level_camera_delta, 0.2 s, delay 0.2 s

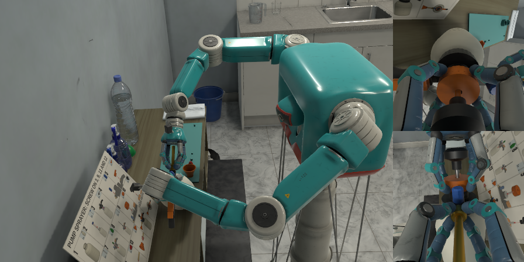R -136 747 987, -8 71 -70, -63 51 58, 15, tips 0 -14 123, 15 0 123, 0 14 123, -14 0 122. L -144 784 918, 4 70 71, -67 -51 54, 44, tips 0 28 122, 29 0 122, 0 -29 122, -29 0 122. Base. Camera 981, -4 53 85, 100 8 0

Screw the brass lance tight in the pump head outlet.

R500499501492567434485t500510495i487500493m500487493r512500494 L500499500500500500486t500471484i459499473m502541473r541499472 B500500500
